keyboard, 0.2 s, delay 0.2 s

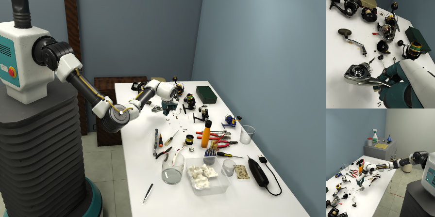R 73 821 1269, -8 100 0, 39 3 92, 0, tips 17 60 115, 24 58 125, 5 43 118, -10 43 56, -22 42 51. Camera 877, 4 53 85, 100 -8 0

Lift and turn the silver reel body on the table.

> a7 f6 w29 k1 e12 j2
